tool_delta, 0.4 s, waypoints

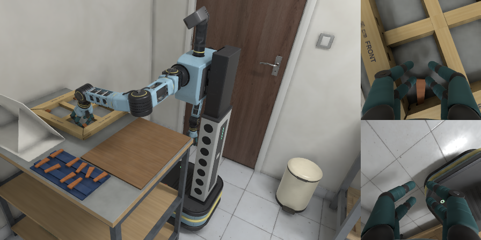R 189 1261 1664, 0 100 0, 44 0 -90, 20, tips 19 -18 131, 19 18 131, -19 18 131, -19 -18 131. L -449 758 1136, -27 91 31, 76 0 66, 27, tips 19 21 131, 19 -22 131, -19 -16 133, -19 17 133. Base. Camera 1634, 4 53 85, 100 -8 0

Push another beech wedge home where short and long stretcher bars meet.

R500500500500500500501t500500500i500500500m500500500r500500500 L495501498499500501499i500501500m500514495r500487496 B500500500
